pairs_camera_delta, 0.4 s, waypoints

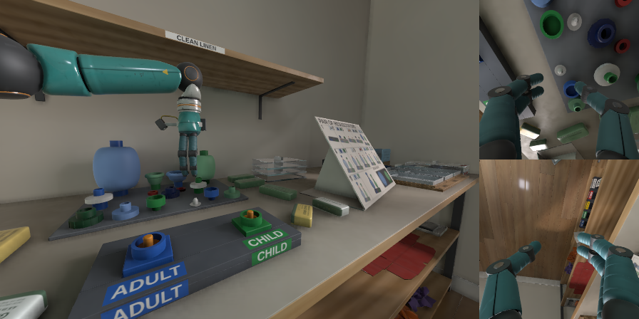R 414 40 153, 0 99 11, -67 -8 74, 56, tips 0 -37 146, 12 36 147, -12 36 147. L -131 24 436, 0 99 10, -14 -10 98, 48, tips 0 33 146, 12 -32 146, -12 -32 147. Base. Camera 183, 0 -99 -11

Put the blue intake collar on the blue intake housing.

R: grip=+1 thumb thumb_x=+0 thumb_y=+0 thumb_z=+0 index index_x=+0 index_y=+0 index_z=+0 middle middle_x=+0 middle_y=+0 middle_z=+0 | L: position x=-93 y=+12 z=+74 rotation rx=+0.6 ry=-20.1 rz=-1.9 grip=-1 thumb thumb_x=+0 thumb_y=+0 thumb_z=+0 index index_x=+0 index_y=+0 index_z=+0 middle middle_x=+0 middle_y=+0 middle_z=+0 | base forward=+0 left=+0 turn_left=+0.0
